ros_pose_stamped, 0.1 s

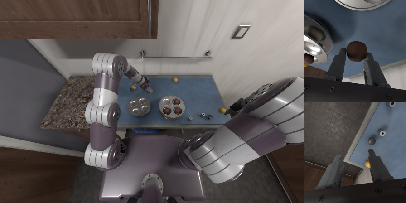R 242 -441 1133, 5 -7 -100, 81 59 0, 50. L 527 19 1022, 12 -49 -86, 91 39 -9, 37. Base. Head 0 57. Camera 12 -1 1650, 54 0 -84, 0 -100 0
right_pose: {position: {x: 0.2422, y: -0.4406, z: 1.1327}, orientation: {x: 0.452, y: 0.891, z: -0.021, w: 0.039}}
right_gripper: {position: 0.0498}
left_pose: {position: {x: 0.5270, y: 0.0187, z: 1.0216}, orientation: {x: 0.520, y: 0.813, z: -0.180, w: 0.191}}
left_gripper: {position: 0.0374}
base: {forward: 0.0000, left: 0.0000, turn_left: 0.000}
head: {pan: 0.002, tilt: 1.002}

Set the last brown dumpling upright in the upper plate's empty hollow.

right_pose: {position: {x: 0.2422, y: -0.4406, z: 1.1328}, orientation: {x: 0.452, y: 0.891, z: -0.021, w: 0.040}}
left_pose: {position: {x: 0.4898, y: -0.0296, z: 1.0338}, orientation: {x: 0.609, y: 0.723, z: -0.239, w: 0.221}}
left_gripper: {position: 0.0367}
head: {pan: 0.005, tilt: 1.002}
